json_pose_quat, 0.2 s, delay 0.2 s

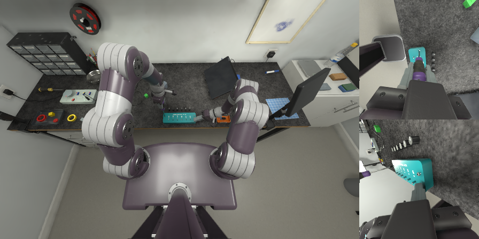R 395 -119 46, -1 81 -59, 2 -59 -81, 0. L 428 115 200, 0 0 -100, 96 -27 0, 30. Base. Head 0 64. Camera 2 0 856, 44 0 -90, 0 -100 0
{"right": {"position": [0.395, -0.119, 0.046], "rotation": [0.452, -0.892, -0.011, 0.001], "gripper": 0.000}, "left": {"position": [0.428, 0.115, 0.200], "rotation": [0.001, 0.797, 0.604, 0.002], "gripper": 0.030}, "base": [0.000, 0.000, 0.000], "head": [0.000, 1.119]}

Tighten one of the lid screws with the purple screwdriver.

{"right": {"position": [0.395, -0.119, 0.040], "rotation": [0.445, -0.896, -0.009, 0.000]}, "left": {"position": [0.429, 0.116, 0.193], "rotation": [0.001, 0.639, 0.769, 0.002], "gripper": 0.000}}
